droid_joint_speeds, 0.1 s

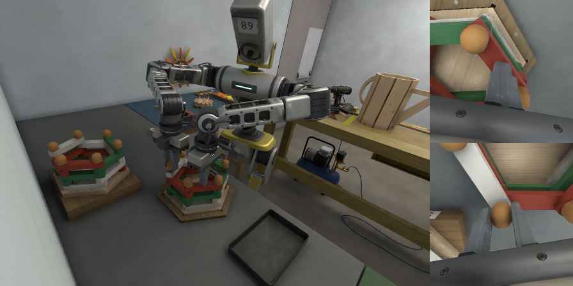R joints 97 12 -100 69 -80 84 -124, 518 -40 137, 0 0 -100, 0 100 0, 25. L joints 102 20 -110 78 105 -78 -35, 509 86 125, 0 0 -100, 100 0 0, 0. Torso joints 432. Base. Camera 956 367 553, -76 -43 -48, -53 84 9

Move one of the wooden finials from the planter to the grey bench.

[0.10, -0.02, 0.07, -0.06, 0.06, 0.13, -0.04, 0.86, 0.00, 0.00, 0.00, 0.00, 0.00, 0.00, 0.00, 1.00, 0.000, 0.000, 0.000, 0.00]
